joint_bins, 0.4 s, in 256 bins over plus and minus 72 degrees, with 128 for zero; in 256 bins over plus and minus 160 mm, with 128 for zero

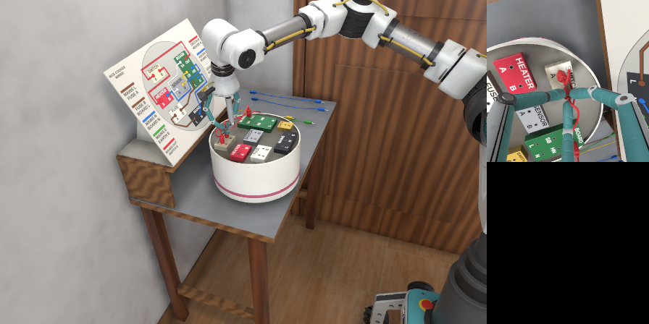R joints 125 19 -106 78 102 -90 106, 747 -107 942, 12 -16 -98, 63 -75 20, 9, tips 0 -10 199, 9 5 199, -10 6 199. Torso joints 197. Base. Camera 352 764 1553, 29 -73 -61, -94 -32 -7

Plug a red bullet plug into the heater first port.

129 128 129 127 128 127 128 39 128 125 128 130 129 128 126 129 128 128 128 128 128
